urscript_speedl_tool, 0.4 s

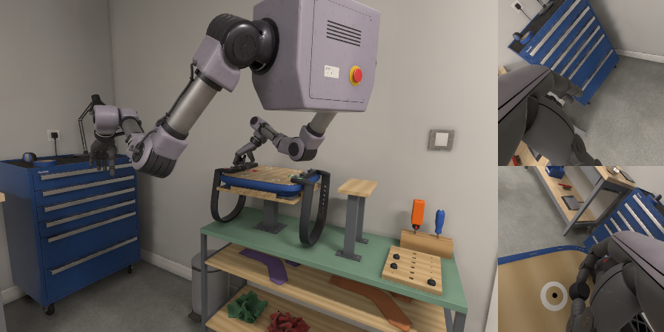R -24 246 1320, 0 100 -1, -100 0 -5, 10, tips 16 27 108, 22 61 110, 5 43 68, -12 41 61, -27 38 55. L -515 197 995, 0 100 0, 56 0 -83, 96, tips 15 12 123, 26 -105 124, 5 -106 125, -16 -106 122, -40 -102 103. Base. Camera 1263, 0 17 99, 100 -2 0

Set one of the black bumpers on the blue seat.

speedl(in_tool([0.000, 0.002, 0.006, 0.00, 0.00, 0.00]), a=5) # right
rq_move(239) # right
set_thumb([0.000, 0.000, 0.000]) # right
set_index([0.000, 0.000, 0.000]) # right
set_middle([0.000, 0.000, 0.000]) # right
set_ring([0.000, 0.000, 0.000]) # right
set_little([0.000, 0.000, 0.000]) # right
speedl(in_tool([0.000, 0.000, 0.000, 0.00, 0.00, 0.00]), a=5) # left
rq_move(0) # left
set_thumb([0.000, 0.000, 0.000]) # left
set_index([0.000, 0.000, 0.000]) # left
set_middle([0.000, 0.000, 0.000]) # left
set_ring([0.000, 0.000, 0.000]) # left
set_little([0.000, 0.000, 0.000]) # left
set_base([0.000, 0.000, 0.000])
